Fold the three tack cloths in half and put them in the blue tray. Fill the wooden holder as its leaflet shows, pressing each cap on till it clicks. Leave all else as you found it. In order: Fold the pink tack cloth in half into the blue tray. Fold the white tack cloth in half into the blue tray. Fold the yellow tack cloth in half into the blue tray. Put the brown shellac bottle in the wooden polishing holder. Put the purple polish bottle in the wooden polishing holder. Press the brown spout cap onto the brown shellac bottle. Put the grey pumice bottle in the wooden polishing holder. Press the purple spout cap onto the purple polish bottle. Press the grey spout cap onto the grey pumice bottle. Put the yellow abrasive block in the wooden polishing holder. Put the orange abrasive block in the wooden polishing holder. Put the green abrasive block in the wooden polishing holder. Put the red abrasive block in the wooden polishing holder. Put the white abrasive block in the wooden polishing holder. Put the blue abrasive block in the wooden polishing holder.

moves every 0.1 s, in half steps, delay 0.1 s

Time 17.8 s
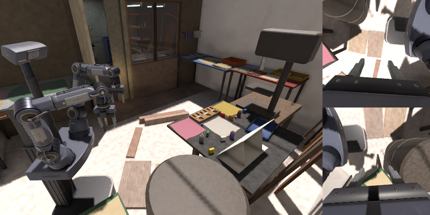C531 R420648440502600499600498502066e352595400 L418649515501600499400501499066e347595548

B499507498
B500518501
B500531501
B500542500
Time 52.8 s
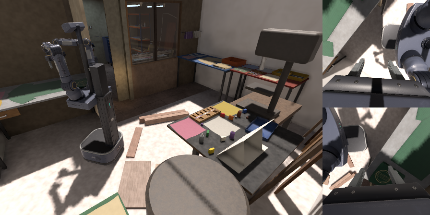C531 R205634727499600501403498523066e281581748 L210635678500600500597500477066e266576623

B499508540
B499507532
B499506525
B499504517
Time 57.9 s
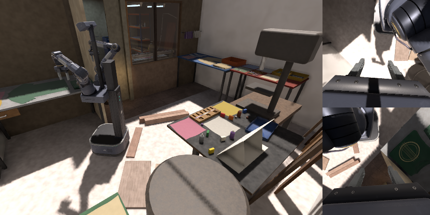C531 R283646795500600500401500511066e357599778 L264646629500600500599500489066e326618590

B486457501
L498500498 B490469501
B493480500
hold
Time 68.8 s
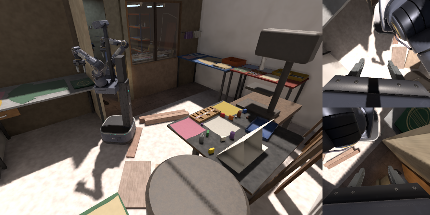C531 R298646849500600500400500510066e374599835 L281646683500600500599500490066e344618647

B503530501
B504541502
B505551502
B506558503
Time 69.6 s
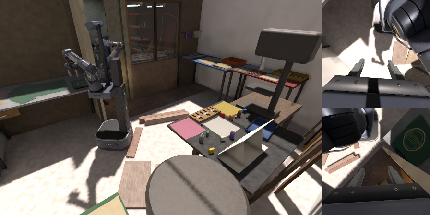C531 R289646809500600500400500509066e365599793 L274646643500600500600500491066e337618605

B507561502
B506555502
B505547502
B503537502
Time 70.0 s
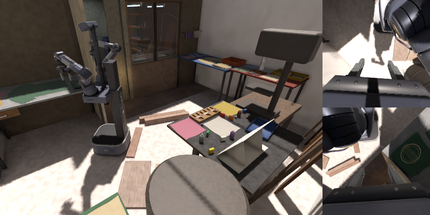C531 R284646786500600500400500508066e361599775 L270646620500600501600500492066e334618587

B502524501
B501513500
B502507501
B504510504
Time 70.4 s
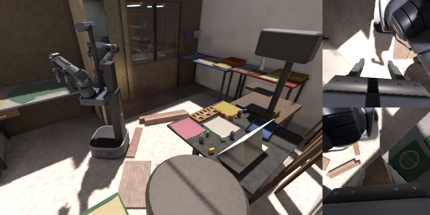C531 R282646775500600500400500508066e358599764 L269646608500600501600500492066e332618575

B508520507
B512531510
B516542513
B519550516
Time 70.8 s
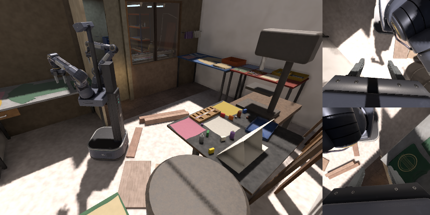C531 R276646766500600499400500505066e351599753 L266646599500600500600500494066e330618564

B521555518
B523560519
B525564520
B525565521
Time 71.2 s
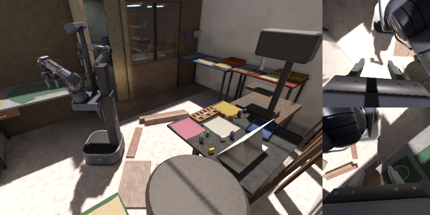C531 R262646740500600500400500500066e336599731 L260646573500600500600500499066e326618541

B525566522
B524564521
B523561520
B520554517
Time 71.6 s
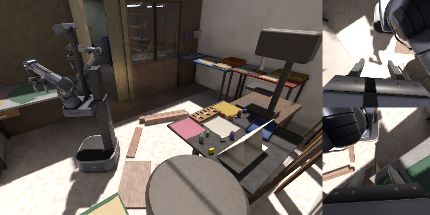C531 R248646714500600500400500495066e325599712 L256646547500600500600500505066e323618522

B518547515
B516541513
B512531510
B508522507
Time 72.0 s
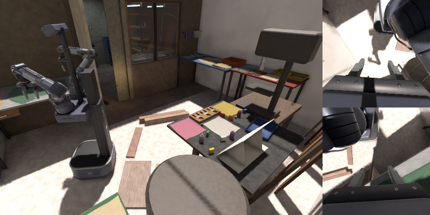C531 R238646690500600500400500490066e315599693 L253646524500600501600500510066e322618502

B504511504
B502503502
B501499504
B501499508
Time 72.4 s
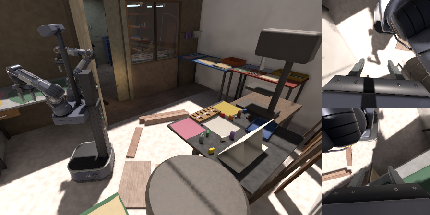C531 R235646684500600500401500489066e311599687 L253646518500600500599500511066e322618497

B502499512
B503499515
B504499519
B505498524
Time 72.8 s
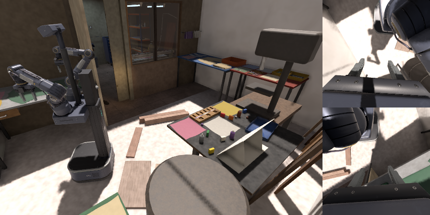C531 R232646682500600500401500486066e308599688 L255646517500600500599500514066e324618498

B506498528
B506498531
B506498534
B507497539
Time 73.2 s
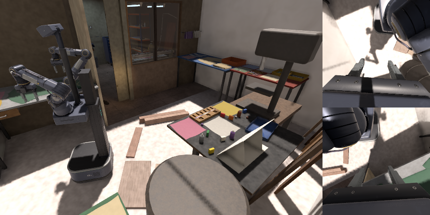C531 R223646679500600500402500478066e300599690 L259646515500600500598500522066e330618502

B508497542
B509496546
B510496549
B510496552
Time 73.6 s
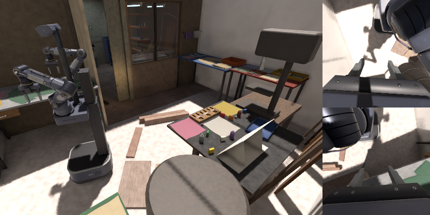C531 R210646670500600500406500465066e282599692 L268646513500600500594500535066e341618511

B511497556
B511496559
B512496563
B513495566
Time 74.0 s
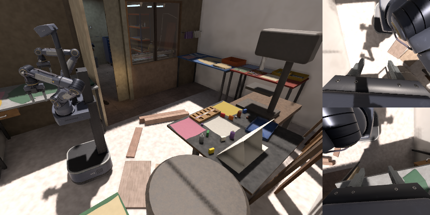C531 R196646658500600500413500450066e262599691 L279646513499600500587500550066e351618523

B513496567
B514495570
B514495572
B515495575
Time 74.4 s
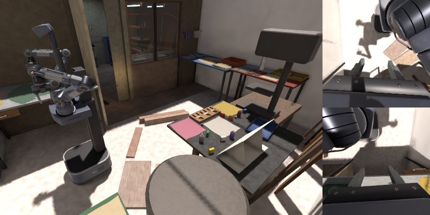C531 R181646640500600500425500434066e239599686 L291646514499600500575500566066e361618539

B515495577
B516495580
B516495581
B516495584
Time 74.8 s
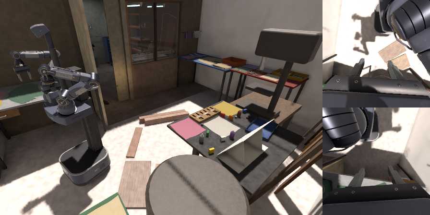C531 R170646620500600500440500420066e221599678 L303646518500600500561500580066e366618554

B516495585
B517495585
B518494588
B517494589
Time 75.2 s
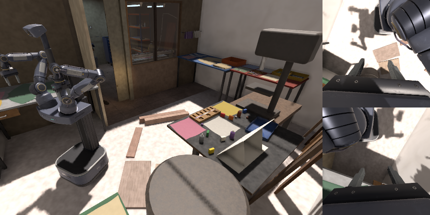C531 R163646589500600500464500407066e193599656 L318646528499600500536500593066e369618582

B517494589
B517495589
B518495591
B518495590
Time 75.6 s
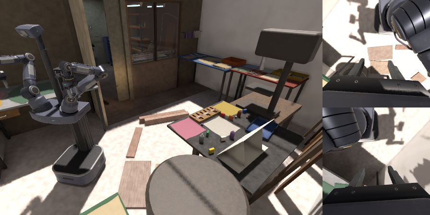C531 R163646559500600500490500401066e175599631 L330646541500600500511500599066e364618606

B518494592
B518494592
B518494590
B518494591
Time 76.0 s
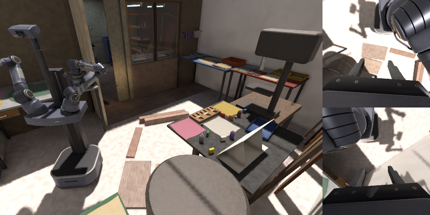C531 R172646530500600500516500401066e164599602 L337646555500600500484500599066e353618628

B518494593
B518495591
B518495589
B517495588
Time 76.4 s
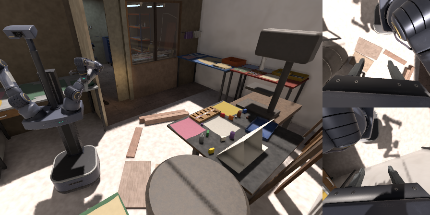C531 R186646506500600500539500408066e162599579 L340646570500600500462500592066e341618642

B517494589
B516494585
B516495583
B516495584
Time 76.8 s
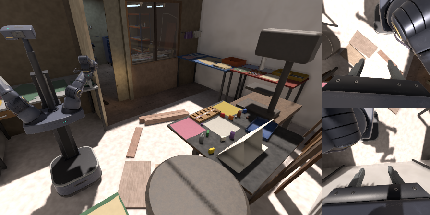C531 R210646484500600500563500422066e167599543 L340646588500600499437500578066e318618659

B516495580
B516495580
B515495577
B514495574
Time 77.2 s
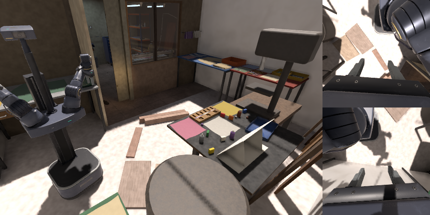C531 R231646472500600500578500437066e174599524 L336646601500600499422500563066e303618665

B514495573
B514495570
B513495567
B512496563
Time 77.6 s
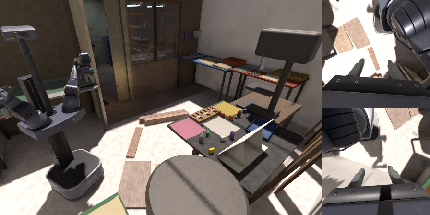C531 R257646464500600500590500457066e191599499 L329646614500600500410500543066e279618668

B512496562
B512496558
B511496555
B510497552
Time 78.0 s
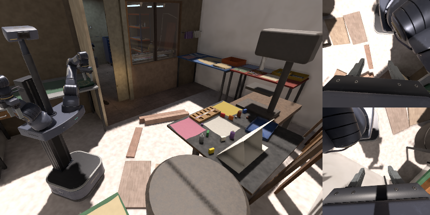C531 R275646462500600500596500472066e203599488 L322646622500600500404500528066e267618668

B509497549
B509497545
B508497541
B507497538
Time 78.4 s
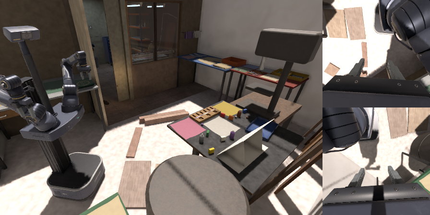C531 R291646463500600500599500486066e216599479 L315646628500600500401500514066e254618665

B506497535
B506498531
B505498526
B505498523
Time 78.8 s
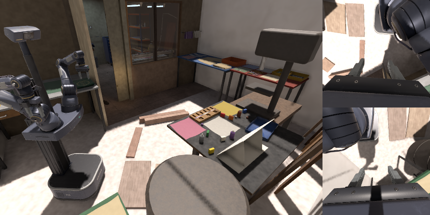C531 R303646465500600500600500497066e227599473 L310646632500600500400500504066e245618662

B504499519
B503499516
B502499511
B501499507
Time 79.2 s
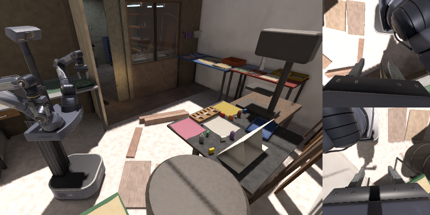C531 R310646467500600500600500503066e234599470 L306646634500600500400500497066e239618660

hold
hold
hold
hold
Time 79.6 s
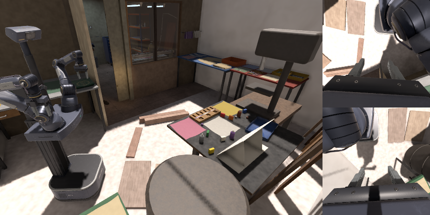C531 R311646467500600500600500504066e234599469 L306646634500600500400500497066e239618660

hold
R500502500 L500502500
R500508500e500508500 L500508500e500508500
R500516500e500516500 L500514500e500516500
R502522498e500524500 L502520498e502522500
R502528498e500528500 L502528498e502528500
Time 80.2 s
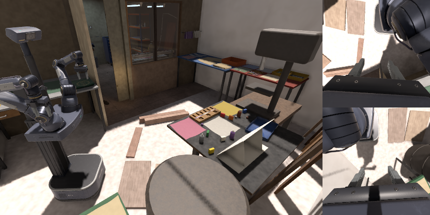C531 R311648467500600500600500504066e234602469 L305648634500600500400500497066e239621660

R500532500e500534500 L500534500e500534500
R500540500e500540500 L500540500e498540500
R500546500e500544500 L500546500e498544500
R500552498e500544500 L502552498e498546500
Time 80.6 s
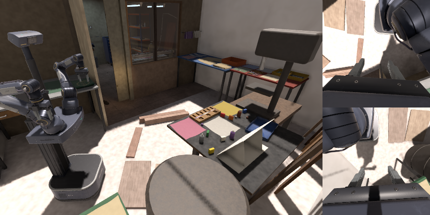C531 R311656467500600500600500504066e234610469 L306656634500600500400500497066e238629660

R500552500e498544500 L502552500e498546502
R502544500e500542500 L500544500e500544500
R502542500e500542500 L500542500e500544500
R500542498e500544500 L500542498e500542500
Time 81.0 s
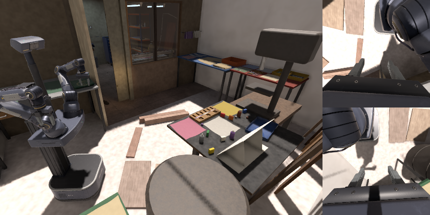C531 R311666467500600500600500504066e234619469 L306666634500600500400500497066e238638660

R500540498e500544500 L500540498e500542500
R502540500e500542500 L500538500e500542500
R502542500e500542500 L502542500e500542500
R500542500e500542500 L502540500e500542500
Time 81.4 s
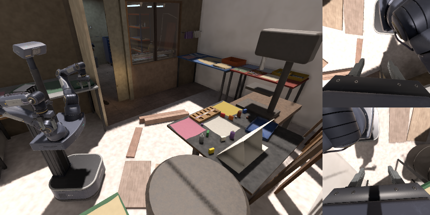C531 R311674467500600500600500504066e234626469 L305674634500600500400500497066e238645660

R500542500e500542500 L500542500e500542500
R500542500e500542500 L500540500e500542500
R500540500e500542500 L500540500e500542500
R500540498e500542500 L500538498e500540500
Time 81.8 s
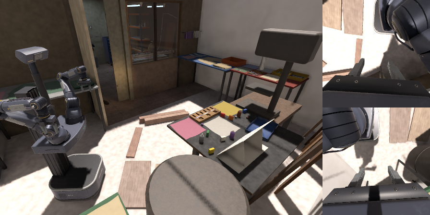C531 R311683467500600500600500504066e234635469 L306683634500600500400500497066e238654660

R502540498e500542500 L500542498e500542500
R502544500e500542500 L502544500e500542500
R500544500e500542500 L502544500e500542500
R500542500e500542500 L500542500e500542500
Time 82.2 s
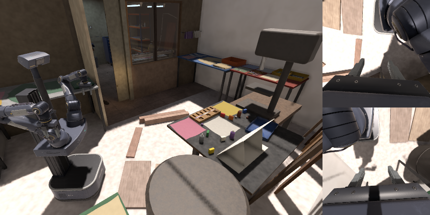C531 R311693467500600500600500504066e234646469 L306693634500600500400500497066e238665660

R500540500e500542500 L500540498e500542500
R500540500e500542500 L500540500e500542500
R500540500e500540500 L500538500e500540500
R502540498e500540500 L500540500e500540500
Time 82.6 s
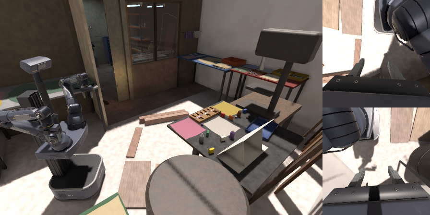C531 R311700467500600500600500504066e234652469 L306701634500600500400500497066e238671660

R502540498e500540500 L502540500e500540500
R500540500e500542500 L502540500e500540500
R500540500e500542500 L500538500e500540500
R500542500e500542500 L500542498e500542500
